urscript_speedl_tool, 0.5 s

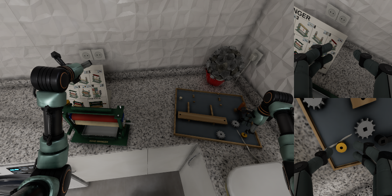R 542 670 369, -1 100 -1, 42 1 91, 37, tips 0 -28 146, 12 27 147, -12 26 147. L -289 371 499, -7 49 87, 87 -39 30, 39, tips 0 29 145, 12 -27 146, -12 -27 146. Base. Head 0 49. Camera 757, 0 75 66, 100 0 0

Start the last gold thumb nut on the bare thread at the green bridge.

speedl(in_tool([0.002, -0.001, -0.001, 0.00, 0.00, 0.00]), a=5) # right
rq_move(180) # right
set_thumb([0.000, 0.000, 0.000]) # right
set_index([0.000, 0.000, 0.000]) # right
set_middle([0.000, 0.000, 0.000]) # right
speedl(in_tool([0.001, -0.002, 0.000, 0.00, 0.00, 0.00]), a=5) # left
rq_move(177) # left
set_thumb([0.000, 0.000, 0.000]) # left
set_index([0.000, 0.000, 0.000]) # left
set_middle([0.000, 0.000, 0.000]) # left
set_base([0.000, -0.009, -0.062])
set_head([0.00, 0.00])
